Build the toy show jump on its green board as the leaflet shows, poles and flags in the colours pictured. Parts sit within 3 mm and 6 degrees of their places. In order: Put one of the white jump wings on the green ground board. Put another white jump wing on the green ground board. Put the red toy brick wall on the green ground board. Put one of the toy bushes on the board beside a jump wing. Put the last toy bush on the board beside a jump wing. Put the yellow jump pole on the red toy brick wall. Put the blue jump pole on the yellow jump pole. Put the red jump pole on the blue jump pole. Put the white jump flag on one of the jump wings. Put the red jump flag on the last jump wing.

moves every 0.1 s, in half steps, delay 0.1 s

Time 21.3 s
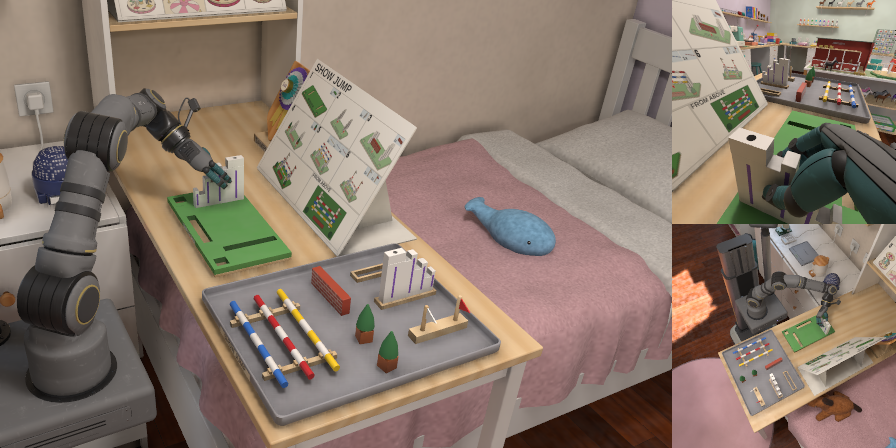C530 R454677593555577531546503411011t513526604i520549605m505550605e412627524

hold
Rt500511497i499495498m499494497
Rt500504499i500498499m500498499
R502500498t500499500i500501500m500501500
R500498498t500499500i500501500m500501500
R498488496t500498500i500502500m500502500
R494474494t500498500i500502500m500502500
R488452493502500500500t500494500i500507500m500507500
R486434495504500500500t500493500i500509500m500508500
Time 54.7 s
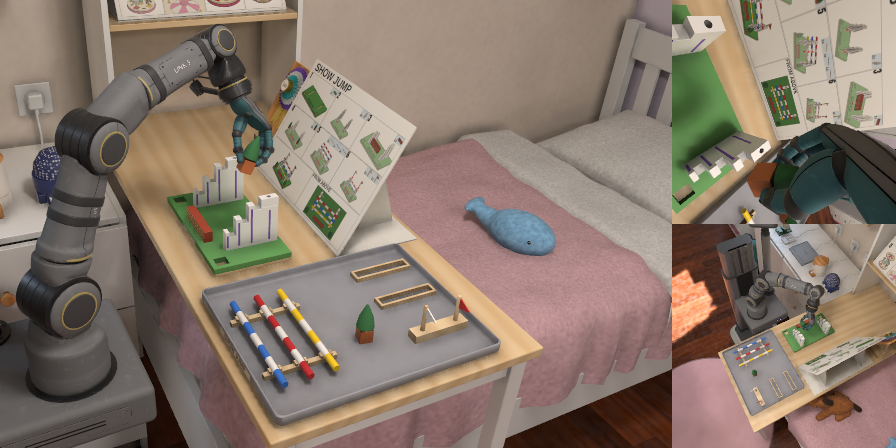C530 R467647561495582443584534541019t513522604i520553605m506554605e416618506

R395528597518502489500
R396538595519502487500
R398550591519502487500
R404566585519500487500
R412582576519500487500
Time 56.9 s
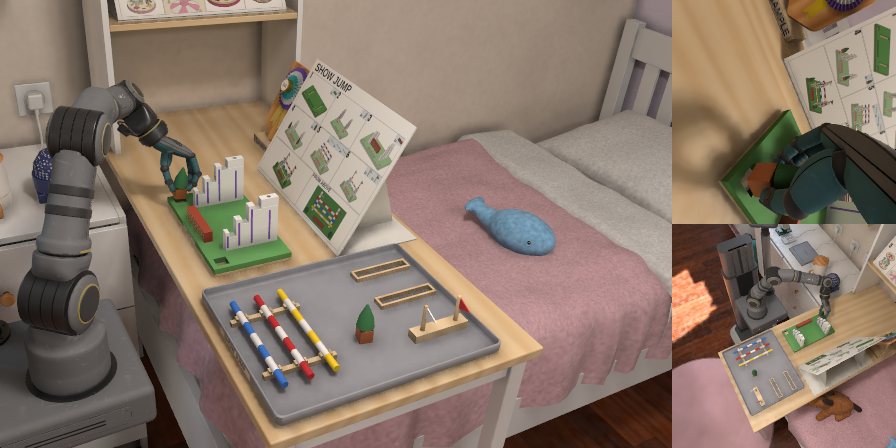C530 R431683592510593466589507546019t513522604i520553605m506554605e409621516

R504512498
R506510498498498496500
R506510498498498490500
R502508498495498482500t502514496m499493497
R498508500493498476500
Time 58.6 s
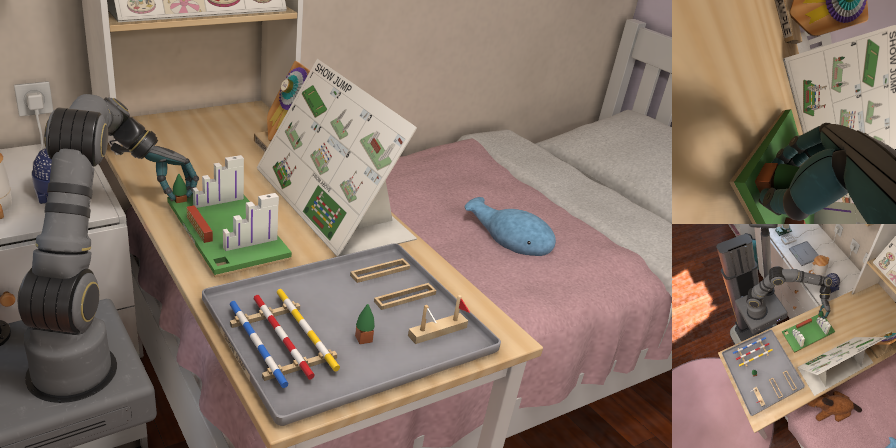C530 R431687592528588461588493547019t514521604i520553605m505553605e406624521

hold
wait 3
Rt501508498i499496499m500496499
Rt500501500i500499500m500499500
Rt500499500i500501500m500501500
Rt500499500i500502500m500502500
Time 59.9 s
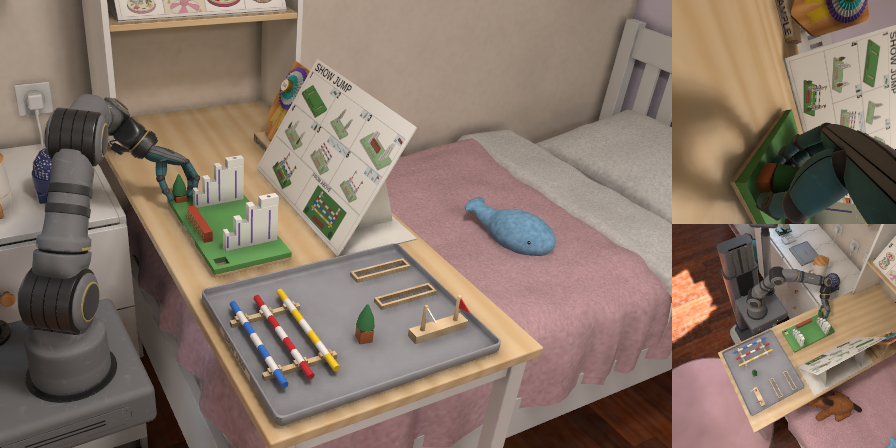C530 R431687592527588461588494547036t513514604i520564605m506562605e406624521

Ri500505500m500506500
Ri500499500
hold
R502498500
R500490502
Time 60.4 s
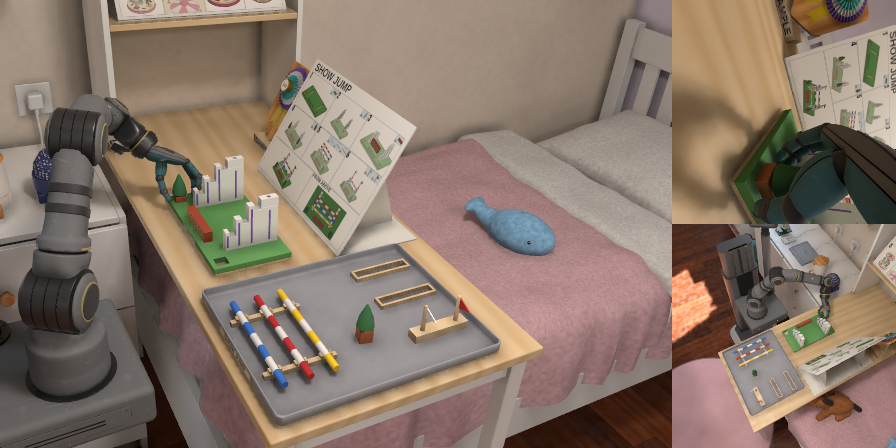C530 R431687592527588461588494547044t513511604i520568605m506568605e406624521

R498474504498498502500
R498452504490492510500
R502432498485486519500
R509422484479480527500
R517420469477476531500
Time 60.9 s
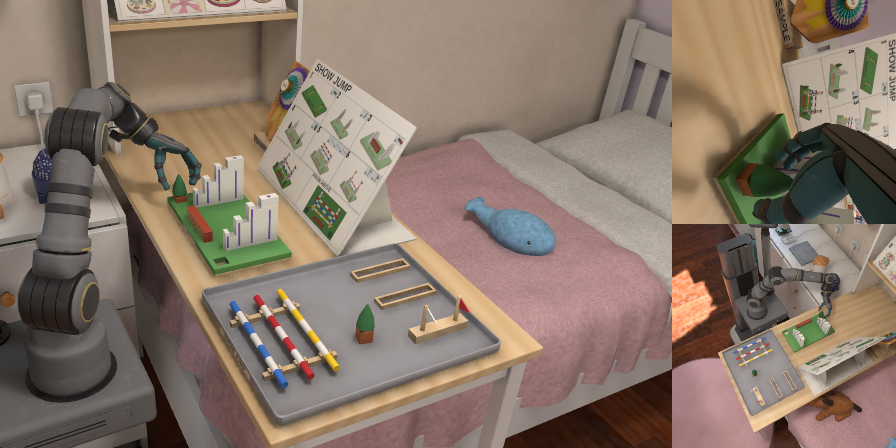C530 R430677592523587456585504552044t513511604i520568605m506568605e407623519

R524426455478474533500
R531432444478474535500
R539442436480474535500
R543448432480474535500
R549456428482472537500
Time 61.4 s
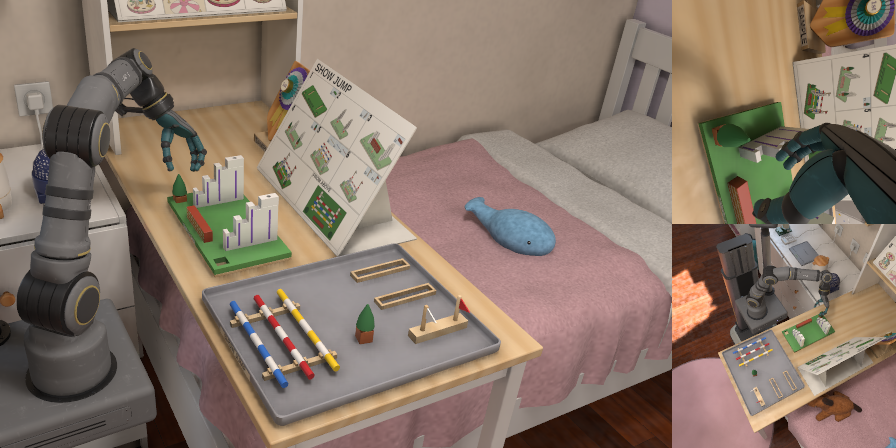C530 R436664581512584446570531564044t513511604i520568605m506568605e410618509

R552460421484472537500
R558466415486470539500
R562470411490470539500
R568474407492470538500
R573476400496470538500
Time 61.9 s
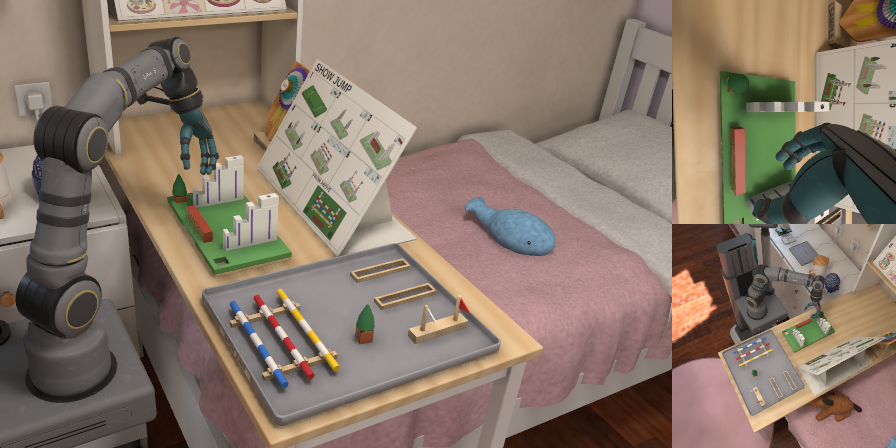C530 R447656564502580440545553572044t513511604i520568605m506568605e411615499

R581482394498470536500
R587486390504470534500
R591490388508470532500
R593496385513470527500
R593500387519472523500
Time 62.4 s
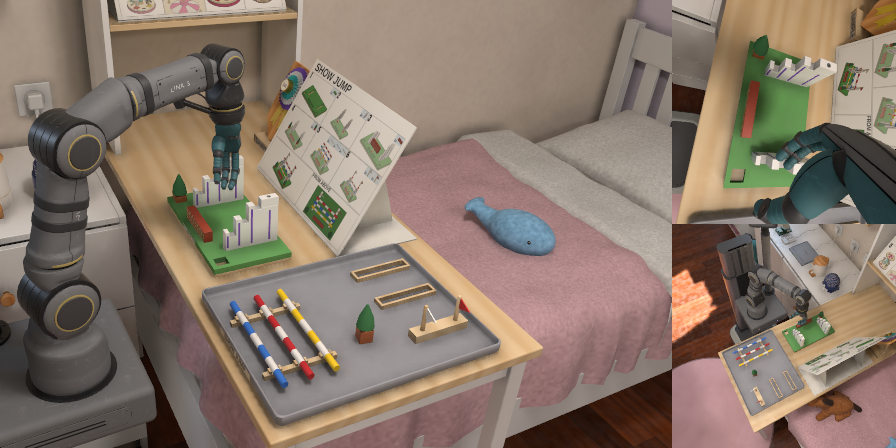C530 R463654543496581442516558580044t513511604i520568605m506568605e412614493

R595504387523474517500
R597510389527474511500
R597514389530474505500
R599518391532474498500
R599522393536476492500
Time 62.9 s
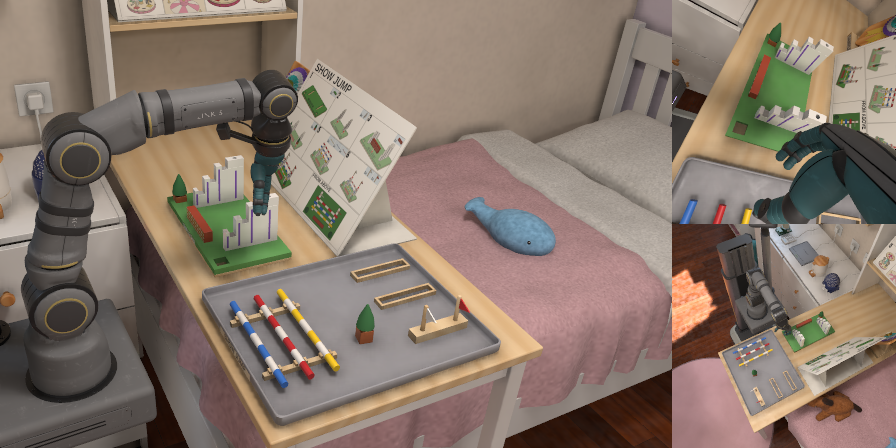C530 R482656521498590457496543590044t513511604i520568605m506568605e417615490

R597524395537476488500
R595528399539478484500
R593530403539478480500
R590534410537480476500
R588538416537482474500
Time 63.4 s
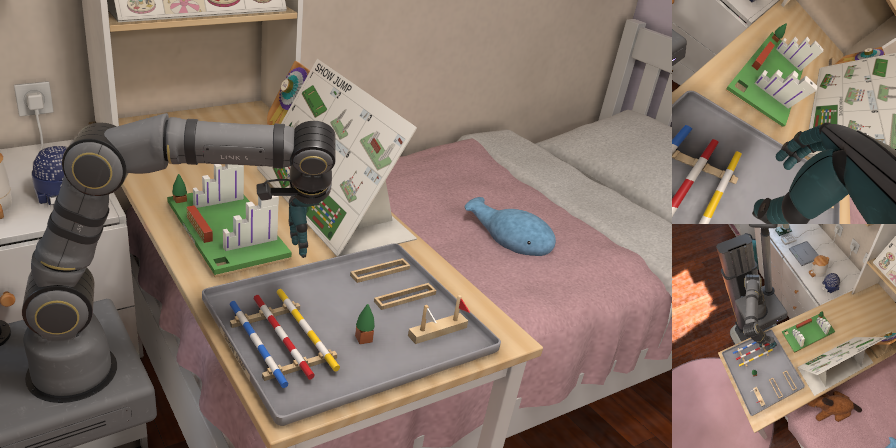C530 R502661503512598484484518597044t513511604i520568605m506568605e427617487

R584540420535482472500
R581542426535484470500
R573542432533484470500
R563540443529488473500
R552536457523490475500
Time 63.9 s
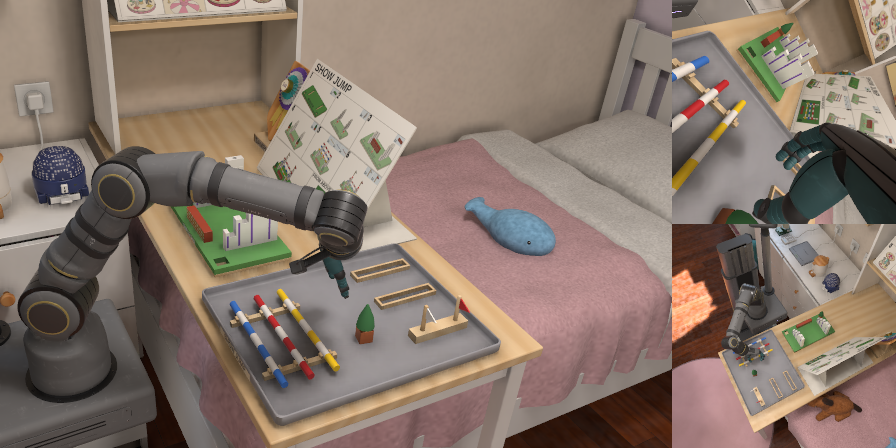C530 R517669489531595510474499597044t513511604i520568605m506568605e439624480

R539530472517492479500
R527524483513494485500
hold
hold
R504504498500500498500
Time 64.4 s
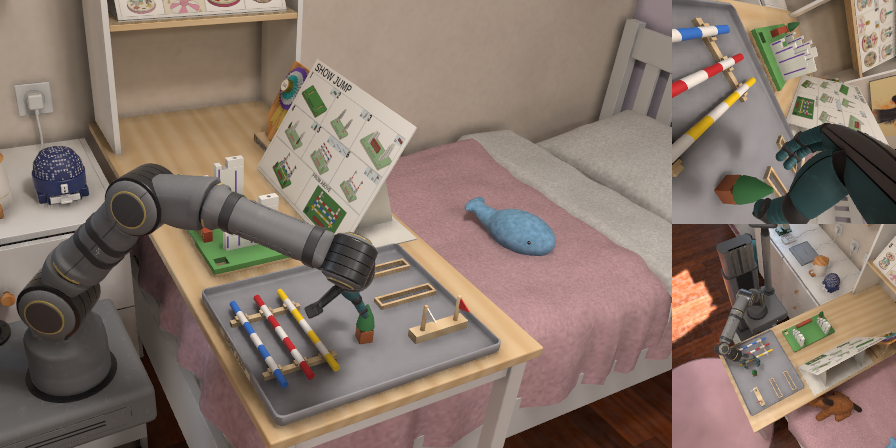C530 R522673486539590520470493595044t513511604i520568605m506568605e443627477

hold
hold
R506514502t499502500i500498500m500498500
R510526504502498502500t500504500
R514544505t500501500
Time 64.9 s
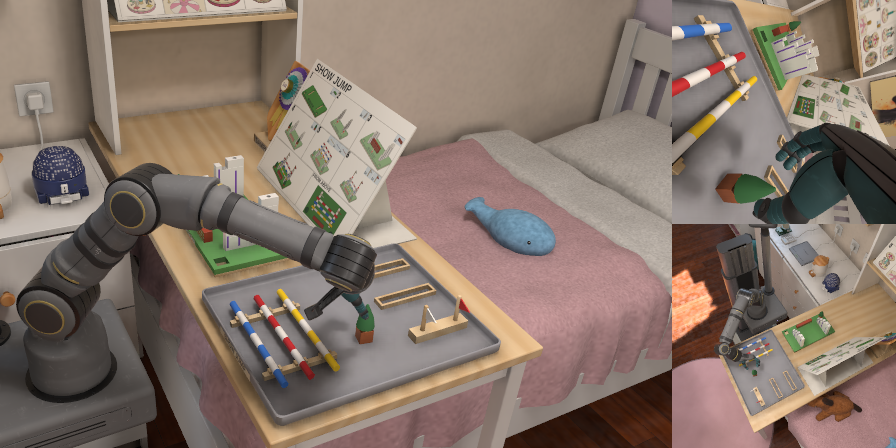C530 R523674486540590519469493595042t513512604i520567605m506567605e443627477

R518554505502500500500
R520560505
R518558505
R516550503
R512538501
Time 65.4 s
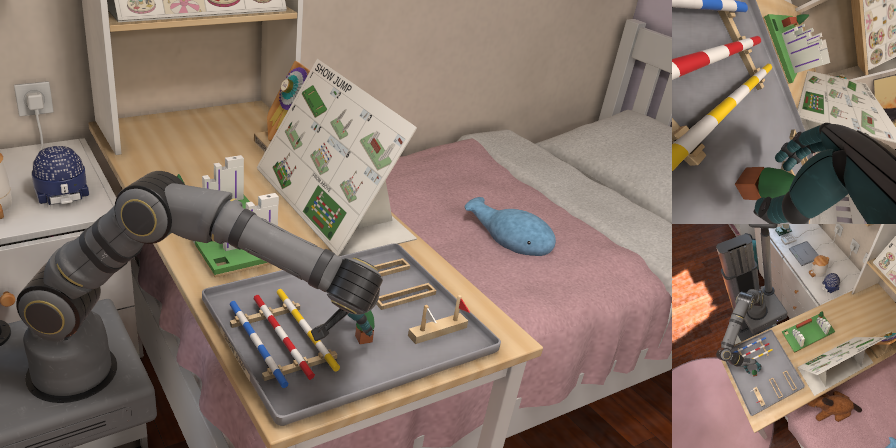C530 R526685487540589520469492595041t513512604i520566605m506566605e447630477

R510524502
R506514500
hold
hold
hold
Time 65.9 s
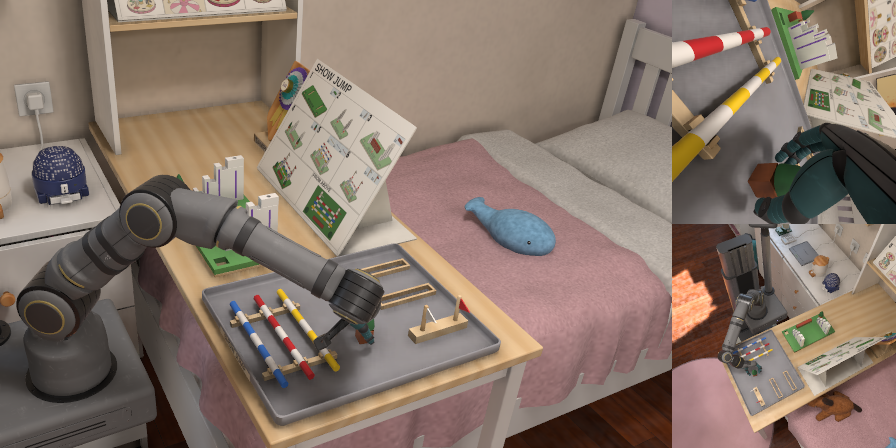C530 R526688488540589520469492595041t513512604i520566605m506566605e448631477

Rt500502500i500497500m500497500
Rt500505500i500495500m500495500
Ri500495500m500495500
Rt500504500i500495500m500495500
Rt500504500i500495500m500495500
Rt500504500i500495500m500495500
Rt500504500i500495500m500494500
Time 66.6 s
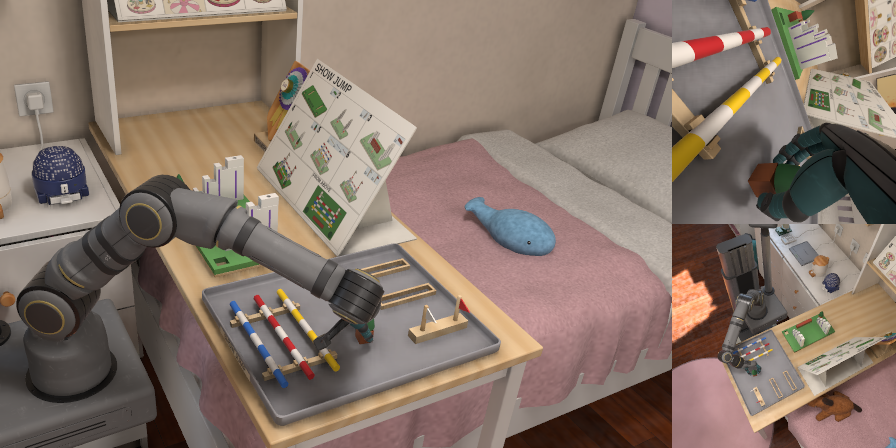C530 R526688488540589520469492595028t513518605i520558605m506558605e447631477

Rt499504500i500495500m500494500
Rt499505500i500495500m500494500
Rt499500500i500494500m500500499
Rt500505499i500498499m500497498
Rt501511497i499497498m499495497
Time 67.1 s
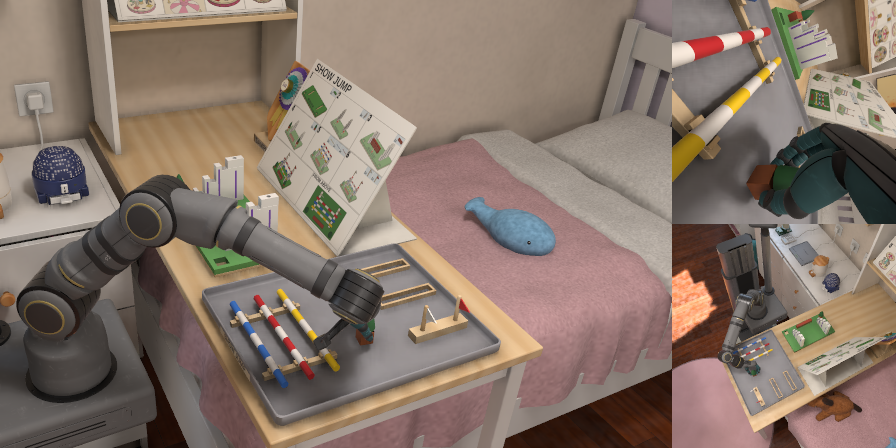C530 R526688488540589520469492595022t512519605i520553606m506554606e447631477

Rt502516496i499496498m499492498
Ri499494498m499492497
R504500500
R504494500i499493498
R504488500
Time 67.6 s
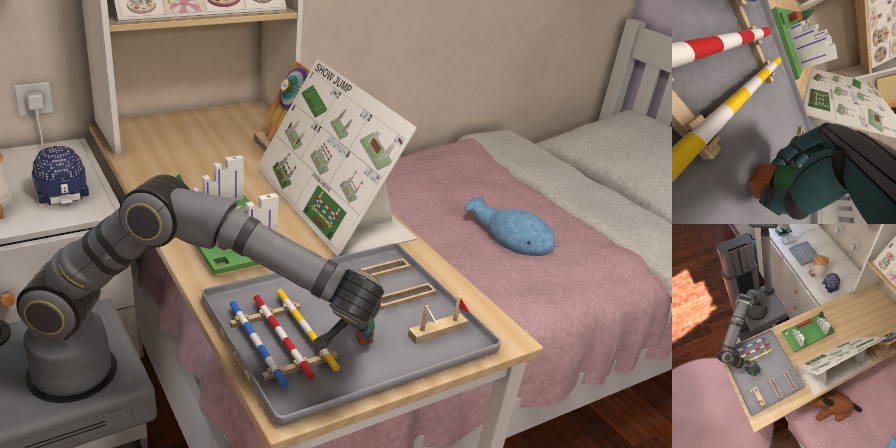C530 R526688488540589520469492595019t513521604i520553605m505554605e447631477

R498484502498500496500
R488484509498498492500
R471482519493496486500
R451478532491494480500
R430472547489492477500
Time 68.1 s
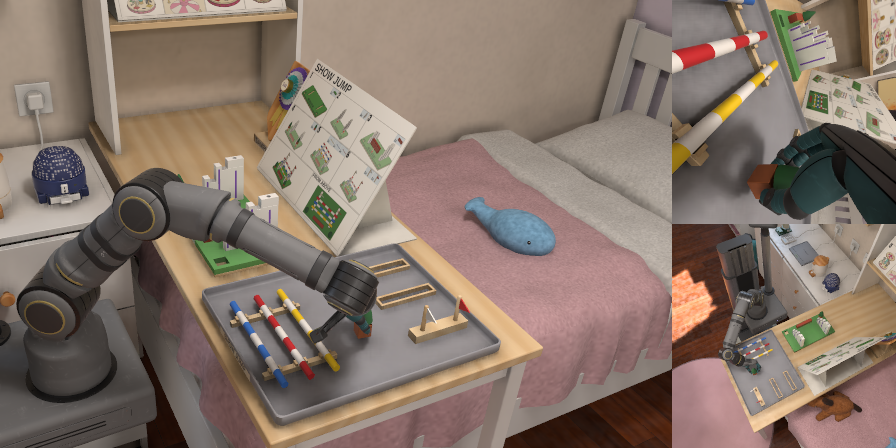C530 R524684489544588519468496595019t513521604i520553605m505553605e441625479

R411470560487490475500
R397472571485490477500
R390476577485490479500
R388482579485490487500
R388486581486490495500
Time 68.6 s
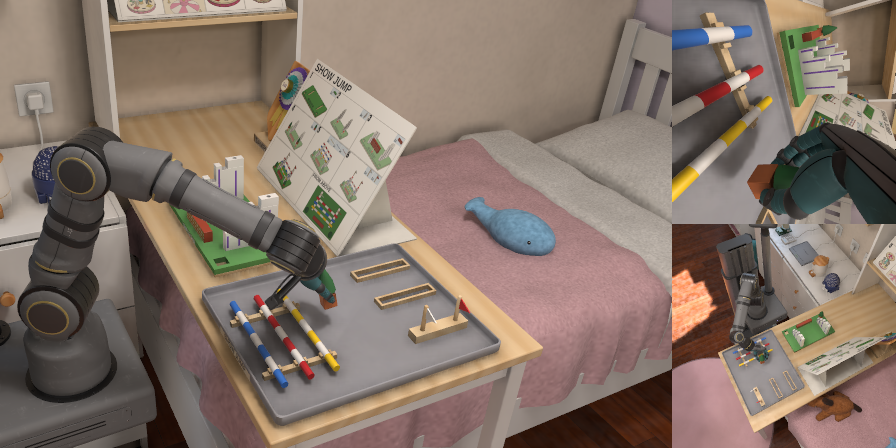C530 R505678502558580514463511592019t513521604i520553605m505553605e415614483

R390492583488492503500
R392496583488494511500
R394502583491494518500
R396504583493494524500
R402510581495496530500
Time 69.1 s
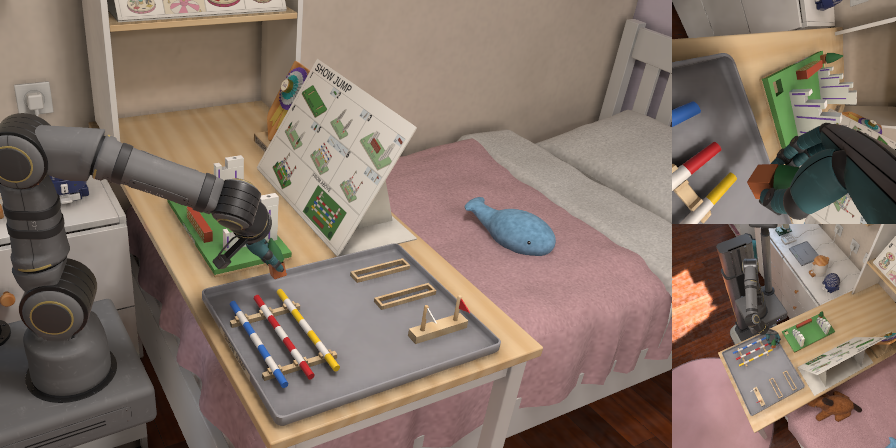C530 R482677519555583510458517589019t513521604i520553605m505553605e395613483

R409512574498496532500
R423514564499498530500
R436516553501498526500
R452514540501498522500
R465514530501498518500
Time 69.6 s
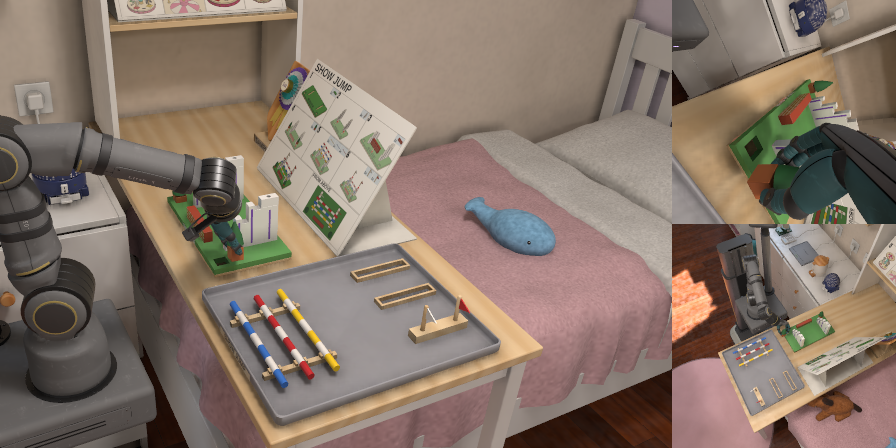C530 R464679533537592509454510588019t513521604i520553605m505553605e391614483

R481514519501500514500
R492514510
R498512504
hold
R502504500500498502500
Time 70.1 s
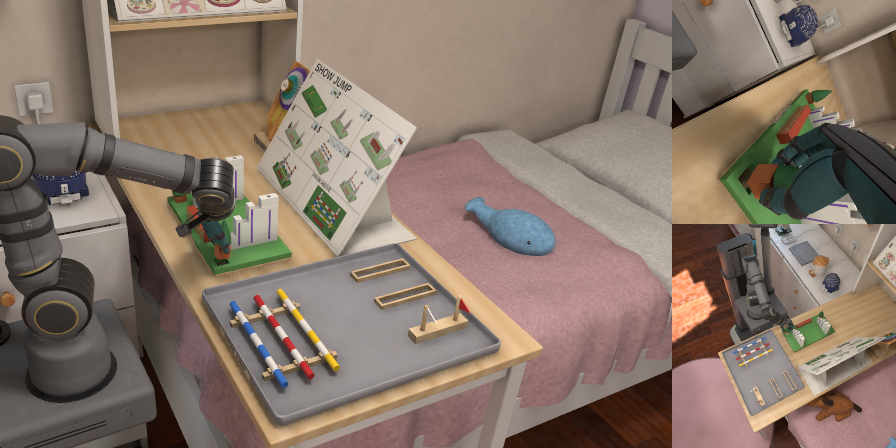C530 R460682536531595509453506588019t513521604i520553605m505553605e392614483

hold
hold
hold
R502502500500498500500
R500504500500494500500
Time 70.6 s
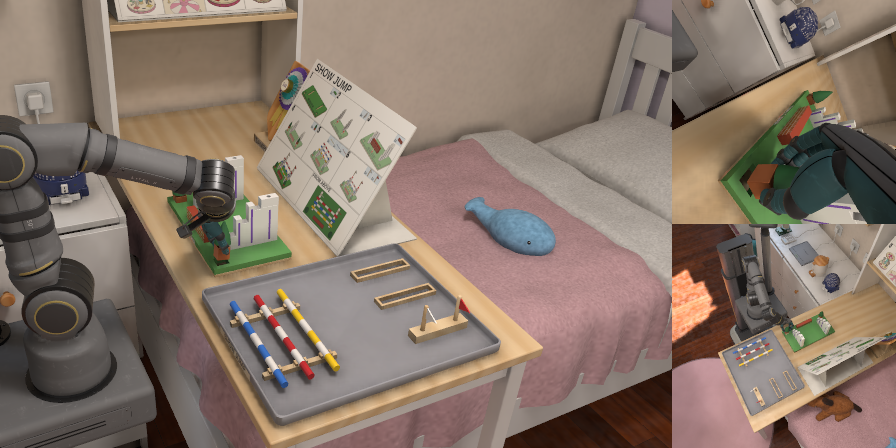C530 R460682536530595510452506588019t513521604i520553605m505553605e393614483

R500506500500492500500t500514496m500494498
R502506498
R502508498
R502512498
R502512502502500500500
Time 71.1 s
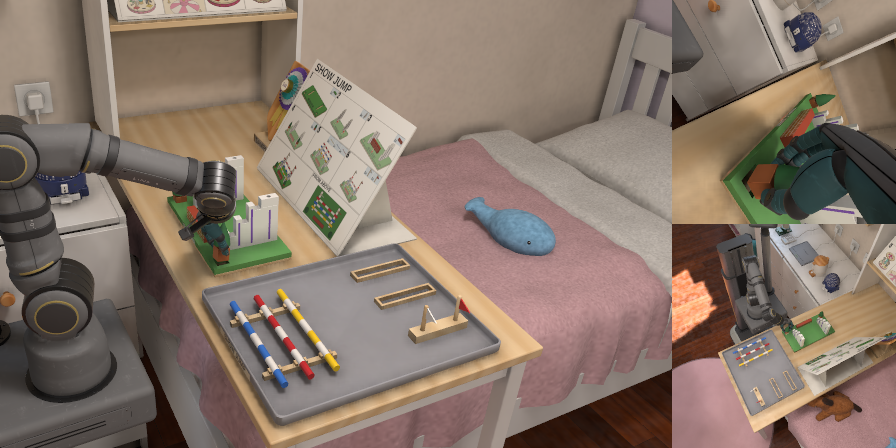C530 R460683536530595511449506586019t512522604i520553605m505554606e393614483

R504510504506500498500
R504508502512502495500
R502508496522502493500
R502508492526502491500
R500510490526502491500
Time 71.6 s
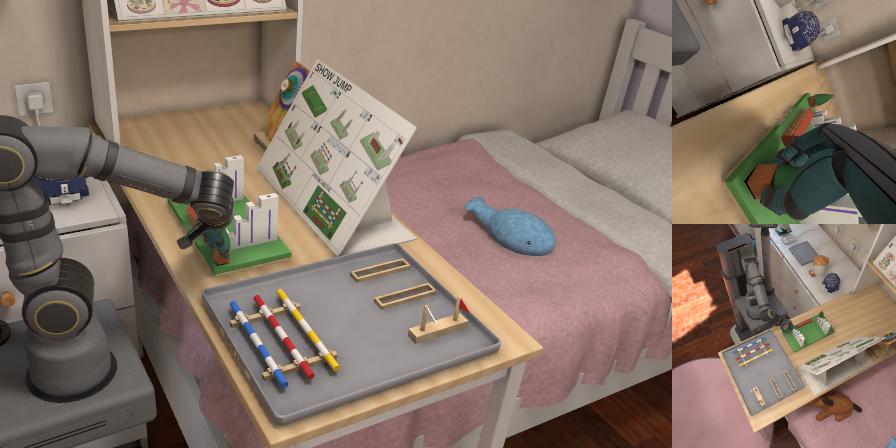C530 R460685536533592520450499587019t512522604i520553605m505554606e392614482

R500512492520500493500
R502514494
R502516496
hold
hold
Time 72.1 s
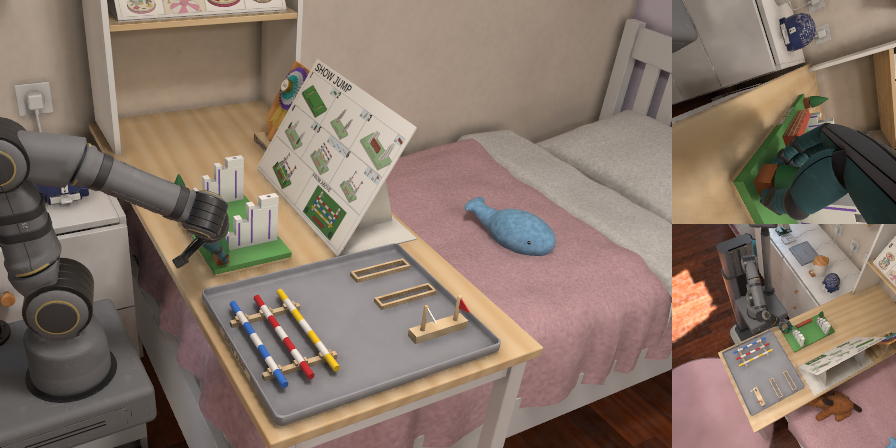C530 R459687535536589528450493586019t512522604i520553605m505554606e391614482

hold
hold
Rt501509498i499495499m500495498
Rt500502500i500499500m500499500
Rt500499500i500501500m500501500
Rt500499500i500501500m500501500
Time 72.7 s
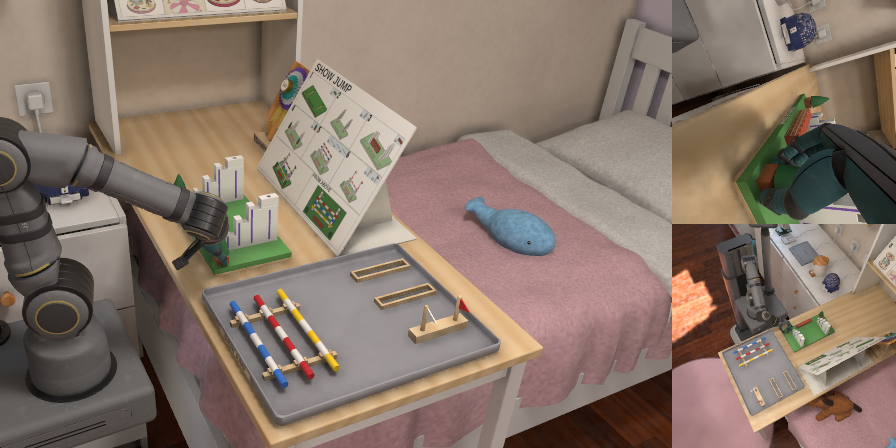C530 R459687535536589527450494586021t513521605i520555606m505555606e391614482

Rt500498500i500502500m500502500
Rt500498500i500502500m500502500
Rt500493500i500507500m500508500
Rt500490500i500511500m500511499
Rt500493500
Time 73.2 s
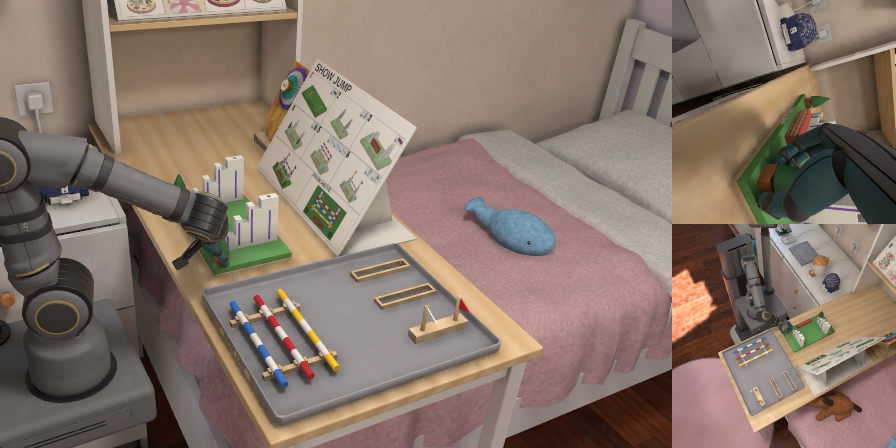C530 R459687535536589527450494586035t513515605i520562606m505562606e391614482

hold
hold
hold
R502498500
R500488498
R498470494502502502500
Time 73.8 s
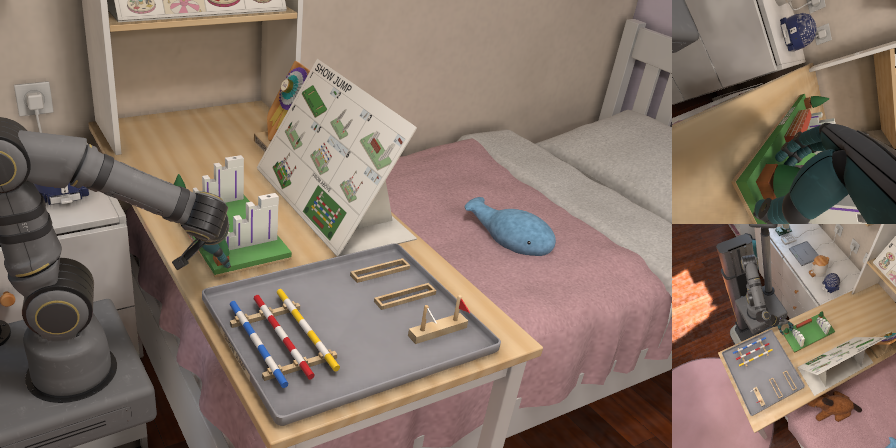C530 R459687535536589527450494586044t512511604i520567606m505568605e391614481

R496444490508508502500
R497424488514516503500
R505412488522526503500
R519412487526534507500
R535426484528538509500
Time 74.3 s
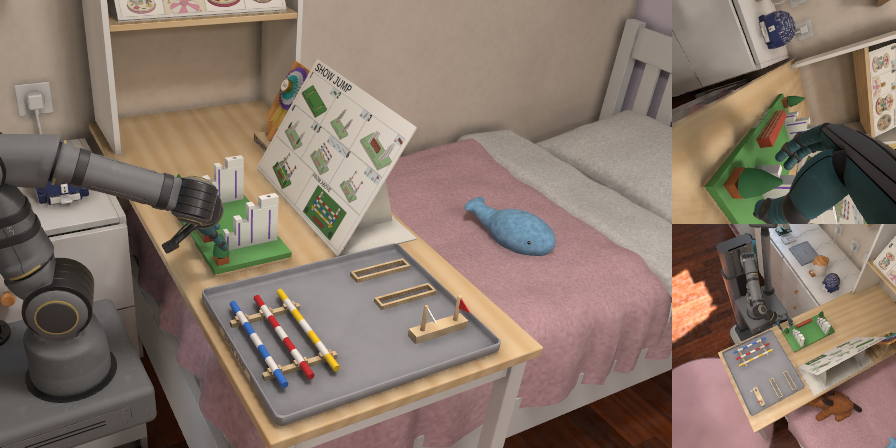C530 R459672533538587532461484591044t512511604i520567606m505568605e382617479

R549444480529538513500
R559464473529540515500
R562480465529540517500
R564490459527540517500
R564498453525540519500
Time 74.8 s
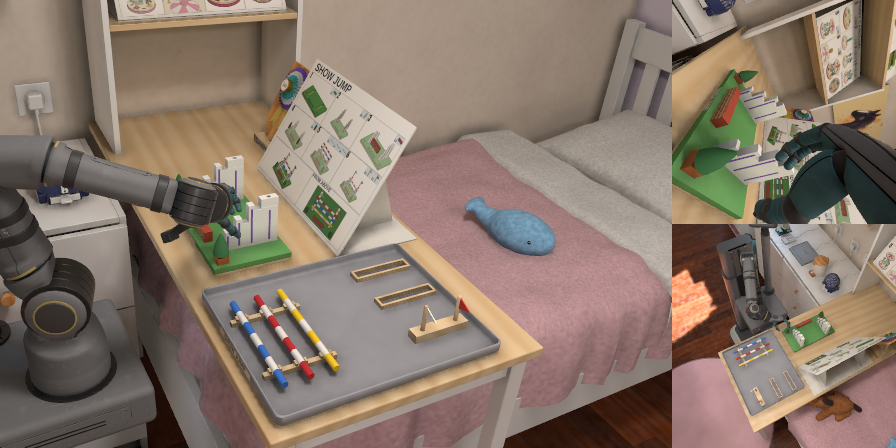C530 R470664528539584538489463592044t512511604i520567606m505568605e383616480

R564504449521542521500
R559508445519542523500
R557512443517542525500
R555514439515542527500
R553514437513542527500
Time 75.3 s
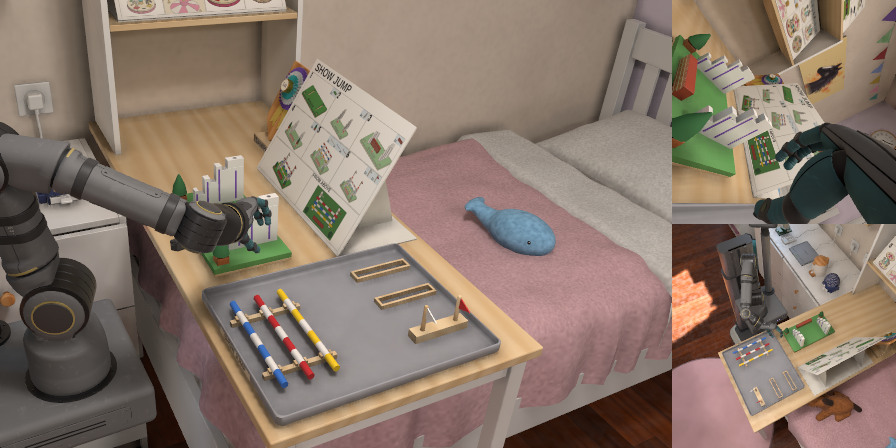C530 R481665518536585539523452585044t512511604i520567606m505568605e389615481

R553516435511542527500
R551516431509542528500
R549518430507542528500
R547520428505542530500
R547522428503542530500
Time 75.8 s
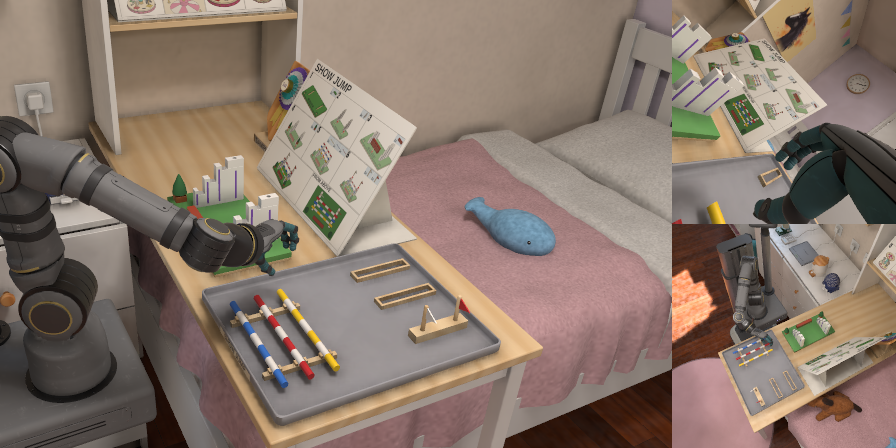C530 R491668504529589535555455570044t512511604i520567606m505568605e394613482

R546524424501544530500
R544526424499542528500
R539528428497540526500
R533530440497534522500
R526528457497526516500
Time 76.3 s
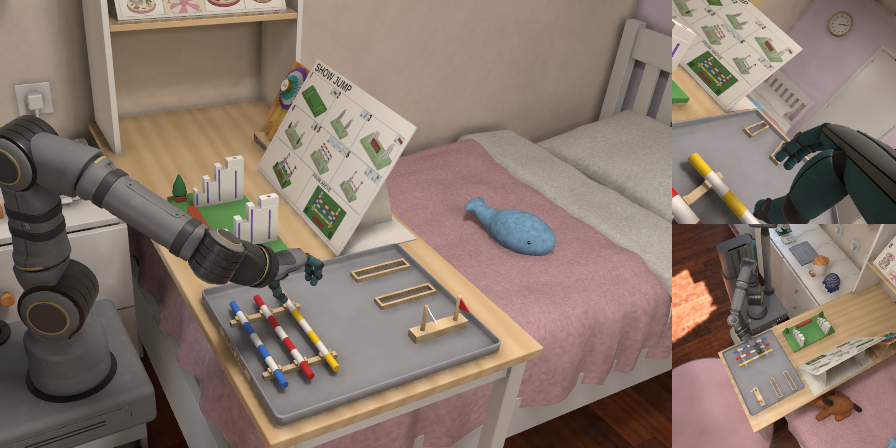C530 R498673490520594528580468551044t512511604i520567606m505568605e401613482

R517526475496518510500
R509518488498510506500
hold
hold
hold
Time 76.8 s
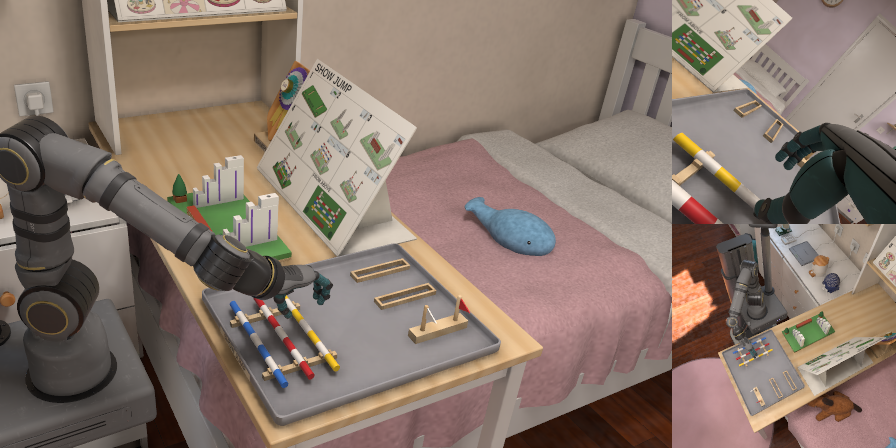C530 R500677486518595525585472545044t512511604i520567606m505568605e403613482

R506520502t500503500i500499500m500499500
R508540506t500506500i500493500m500493500
R510558508498502500500t500506500i500489500m500489500
R510564510t500505500i500494500m500493500
R510556510t500504500i500494500m500495500
R508546508t500504500m500497500
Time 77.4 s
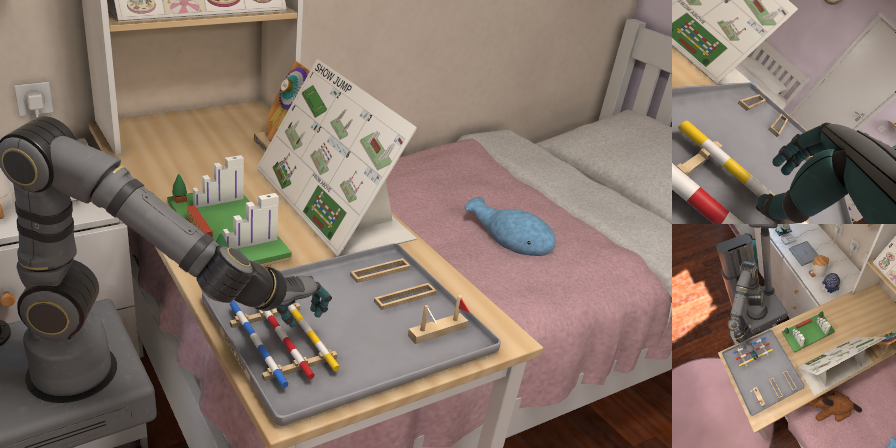C530 R501685488518595524585473544029t513517605i520559606m505559605e408613482

R506530504t500504500
Rt500502500m500499500
Rt500506499i500497499m500497499
Rt500502500i500500499m500500501
Ri500501500m500501500
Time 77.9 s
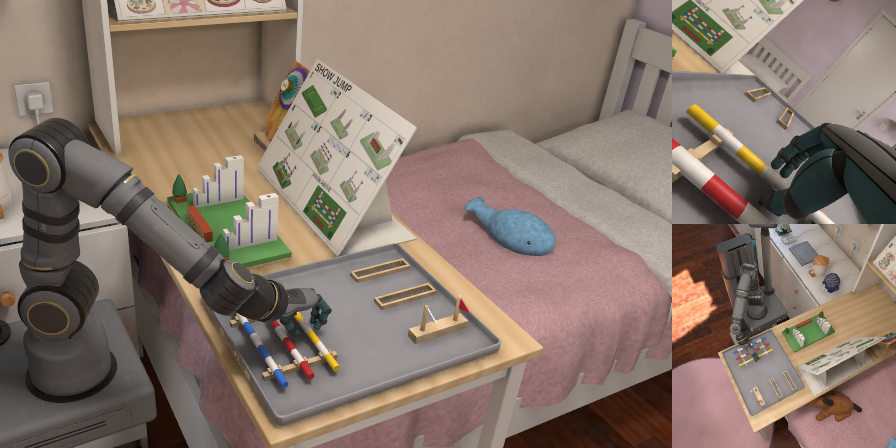C530 R502690489518595524585473544019t513523604i520555605m505555605e410613482

Rm500501500
Rt500504500i500496500m500494500
Rt500505500i500495500m500495500
Rt500505500i500495500m500495500
Rt500505500i500495500m500495500
Rt500504500i500495500m500495500
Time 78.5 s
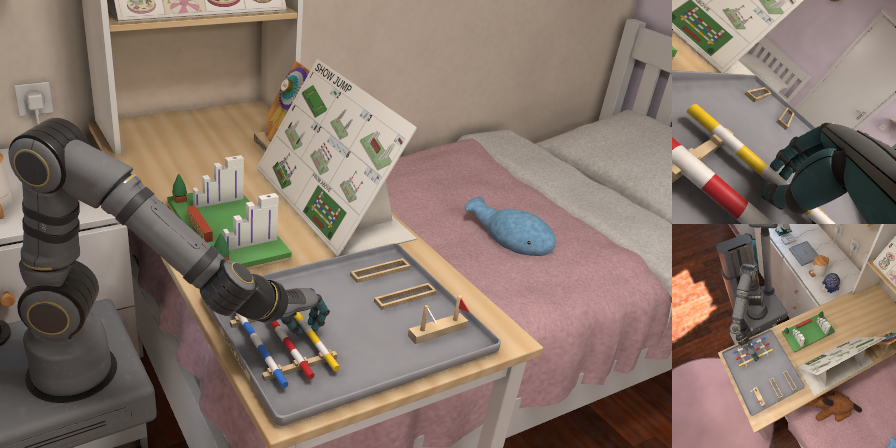C530 R502690489518595524585473544011t513527605i520551605m505551605e410613482

Rt500501500i500499500m500499500
Rt500505498i499498499m500498498
Rt501509497i499496498m500496497
Rt501512496i499494498m499494497
Ri499494498
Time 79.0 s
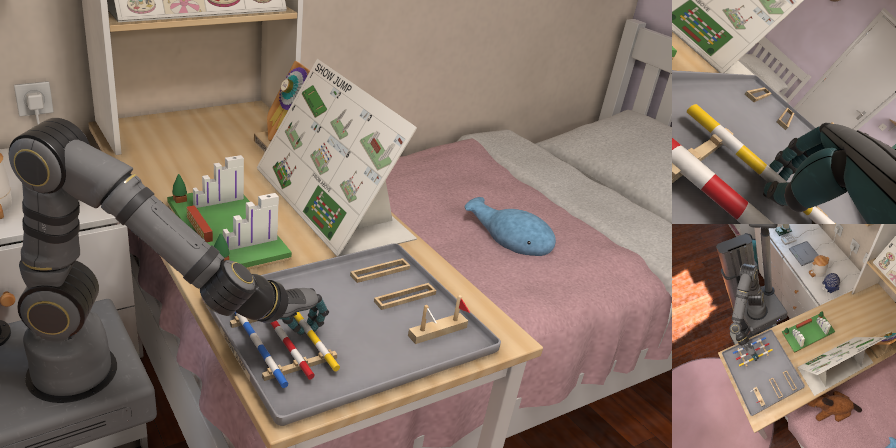C530 R502690489518595524585473544008t513529604i520550605m506550605e410613482

R504496498t501511496i499493497m499494497
R504484498i499493498
R504476500502500502500
R506476506i499494498
R511478521504502504500
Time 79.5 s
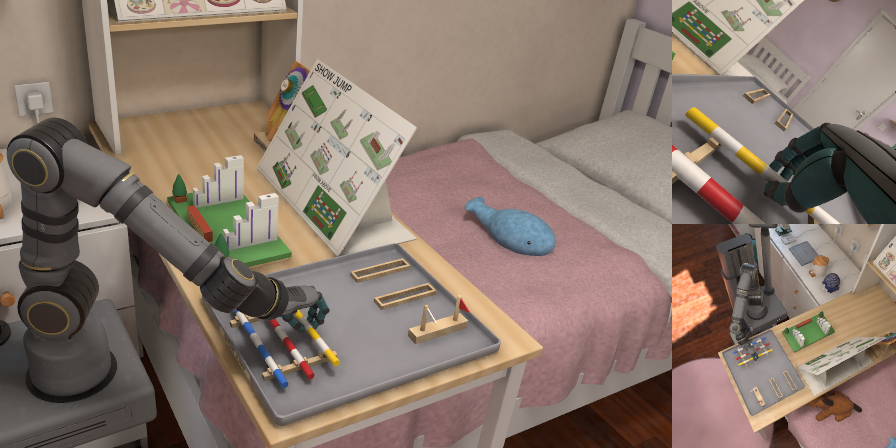C530 R502687489518595525585473544007t513529604i520549605m505549605e408613482

R516478541506502508500
R523474565508502510500
R528468591511504514500
R531462611513504515500
R530458627513504515500
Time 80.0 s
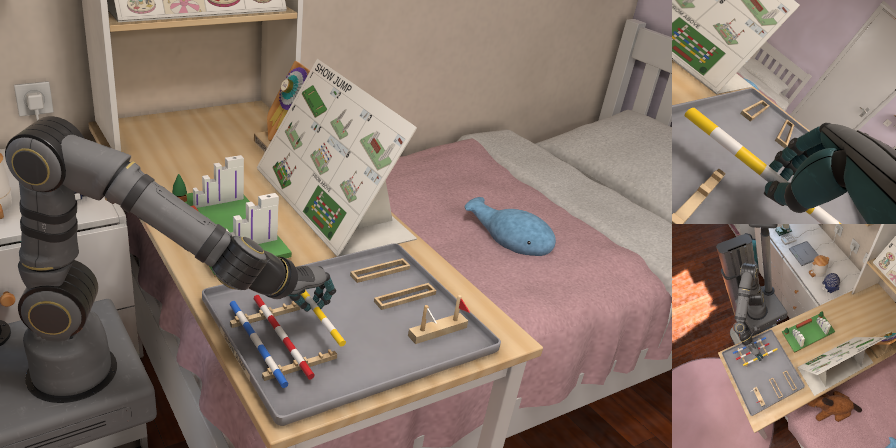C530 R505681500512595529588476542007t513529604i520549605m505549605e409613483

R526456633513504515500
R523454637513506515500
R515454637513506515500
R509454638513504513500
R499452638511504512500
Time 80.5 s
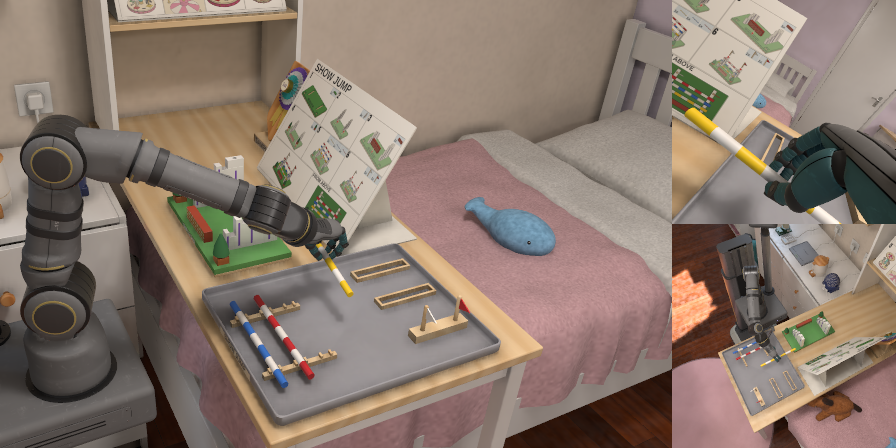C530 R509672527502593536591483537007t513529604i520549605m505549605e413614486

R489450637508504508500
R474448633506502506500
R458448628
R442452621
R421454610500500498500
